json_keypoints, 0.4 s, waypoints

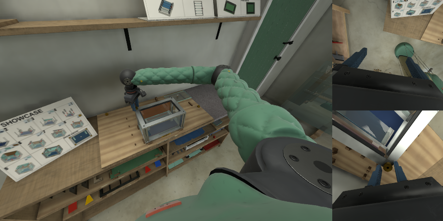R 703 -103 1052, 0 0 -100, -74 67 0, 34. L 496 602 1434, 0 0 -100, 0 -100 0, 110. Base. Head -27 43. Camera 134 -34 1536, 64 -33 -69, -45 -89 1
{"right": {"points": [703.2, -102.8, 1171.9, 723.1, -121.0, 1051.8, 683.0, -84.5, 1051.9]}, "left": {"points": [495.8, 602.0, 1554.2, 495.5, 536.8, 1434.3, 495.5, 666.8, 1434.1]}, "base": [0.0, 0.0, 0.000], "head": [-0.470, 0.756]}

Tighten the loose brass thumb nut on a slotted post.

{"right": {"points": [703.5, -102.6, 1171.2, 702.6, -112.6, 1051.2, 703.6, -92.6, 1051.2]}, "left": {"points": [495.8, 602.3, 1554.0, 495.6, 537.2, 1434.0, 495.6, 667.2, 1433.9]}, "base": [0.1, -0.2, 0.000], "head": [-0.467, 0.755]}
